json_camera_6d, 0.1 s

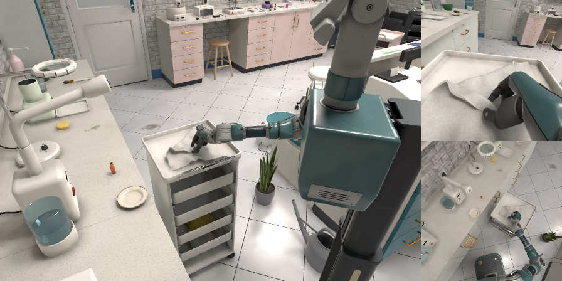R -83 40 1320, -53 72 45, -23 -64 74, 4, tips 15 34 124, 16 61 124, 6 45 63, -10 43 56, -22 42 51. Camera 1610, -1 -82 -57
{"arm": {"position": [-0.083, 0.040, 1.320], "rotation": [-0.817, -0.282, -0.502, -0.232, -0.637, 0.735], "gripper": 0.004, "thumb": [0.015, 0.034, 0.124], "index": [0.016, 0.061, 0.124], "middle": [0.006, 0.045, 0.063], "ring": [-0.010, 0.043, 0.056], "little": [-0.022, 0.042, 0.051]}}

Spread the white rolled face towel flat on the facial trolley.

{"arm": {"position": [-0.084, 0.038, 1.318], "rotation": [-0.817, -0.282, -0.502, -0.232, -0.637, 0.735], "gripper": 0.000, "thumb": [0.016, 0.042, 0.121], "index": [0.017, 0.054, 0.122], "middle": [0.006, 0.045, 0.063], "ring": [-0.010, 0.044, 0.055], "little": [-0.021, 0.041, 0.051]}}
